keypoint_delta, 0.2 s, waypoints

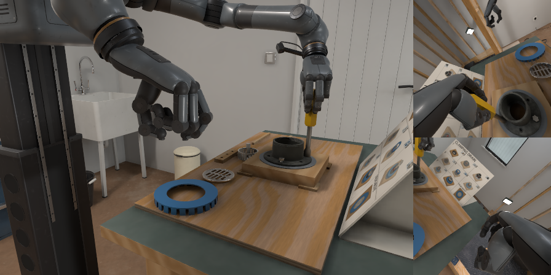R -49 114 390, 1 100 0, 96 -1 -27, 9, tips 17 29 107, 25 64 109, 6 44 75, -13 40 67. L 272 126 750, 1 100 1, 11 -1 99, 18, tips 18 -30 123, 25 -62 124, 6 -67 125, -13 -42 57. Base. Camera 319, 0 27 96, 100 0 0

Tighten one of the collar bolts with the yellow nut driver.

R501500499495501502504501500t500500500i500500500m500500500r500500500 L501501502507500480490500518t501479493i499509497m500514494r500500500 B500500500
